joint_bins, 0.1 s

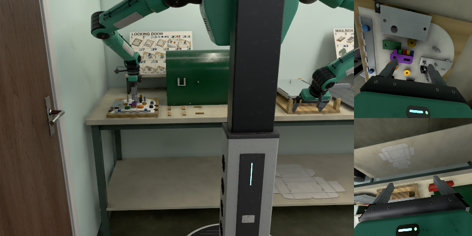R joints -17 75 -70 130 -41 -59 108, 199 -342 94, 59 0 -81, 0 100 0, 110. L joints 55 56 -86 72 78 -60 -71, 578 489 75, 0 1 -100, 100 1 0, 84. Torso joints 901. Base. Camera -1178 272 532, 95 -1 -32, -2 -100 -1

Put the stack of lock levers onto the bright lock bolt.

128 128 128 128 128 128 128 255 125 132 128 134 126 131 131 196 128 128 128 128
